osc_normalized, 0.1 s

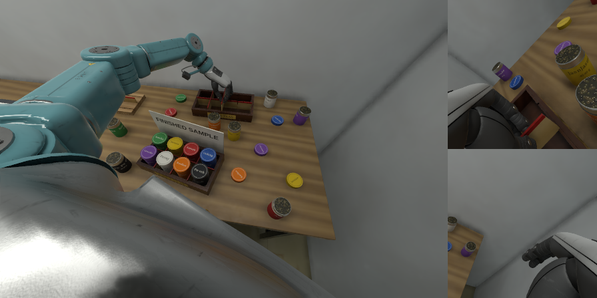R 452 -137 455, 0 0 -100, 100 0 0, 96, tips 15 -12 123, 21 106 124, 4 106 125. L 590 325 76, 4 -6 -100, -32 95 -7, 0, tips 15 -41 124, 21 -54 125, 4 -53 125. Base. Head 31 57. Camera 128 37 509, 47 29 -84, 52 -85 0

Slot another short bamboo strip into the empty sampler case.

[0.000, 0.000, 0.000, 0.000, 0.000, 0.000, -1.00, 0.000, 0.000, 0.000, 0.000, 0.000, 0.000, 0.000, 0.000, 0.000, 0.000, 0.000, -0.025, 0.000, 0.000, 0.000, 1.00, 0.000, 0.000, 0.000, 0.000, 0.000, 0.000, 0.000, 0.000, 0.000, 0.000, 0.000, 0.000, 0.000, 0.000]
